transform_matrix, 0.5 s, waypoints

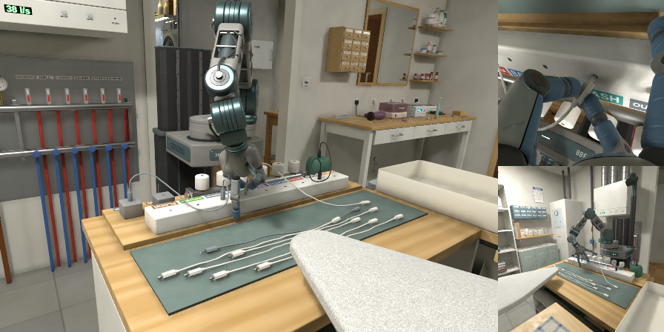R 414 -54 870, -37 46 -81, -78 -63 0, 8, tips 0 -13 157, 97 0 156, 0 13 157, -98 0 156. Base. Camera 1155 -541 1180, -80 53 -28, 54 84 4
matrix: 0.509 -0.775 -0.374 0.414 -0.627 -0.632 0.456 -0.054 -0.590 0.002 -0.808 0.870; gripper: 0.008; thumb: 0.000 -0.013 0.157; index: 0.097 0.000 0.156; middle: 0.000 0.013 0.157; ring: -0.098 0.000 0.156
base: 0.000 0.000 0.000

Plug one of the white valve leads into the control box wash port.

matrix: 0.531 -0.775 -0.343 0.420 -0.651 -0.632 0.420 -0.061 -0.542 0.000 -0.840 0.870; gripper: 0.000; thumb: 0.000 -0.007 0.153; index: 0.098 0.000 0.156; middle: 0.000 0.001 0.151; ring: -0.097 0.000 0.156
